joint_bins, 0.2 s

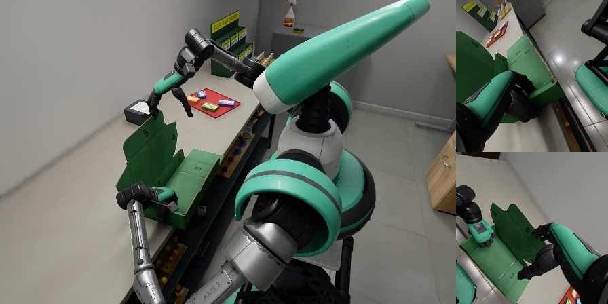R joints 95 31 -57 112 73 -102 50, 437 -28 1177, -6 -5 -100, 92 38 -7, 92, tips 15 -7 124, 21 100 125, 4 100 126, -12 99 122, -28 99 105. L joints 41 52 -47 113 85 -69 -42, 403 112 882, -1 0 -100, -7 100 0, 40, tips 15 -20 124, 21 -75 125, 4 -76 125, -13 -73 122, -27 -74 109. Torso joints 274. Base. Camera 27 545 1594, 28 -72 -63, -92 -39 3

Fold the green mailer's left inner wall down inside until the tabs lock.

132 140 115 143 156 140 115 255 128 128 128 128 128 128 128 128 128 128 128 128 128 129 127 127 129 128 127 129 129 126 75 127 126 128 128 131 128 128 129 128 128 129 128 128 128 128 128 128 128 128
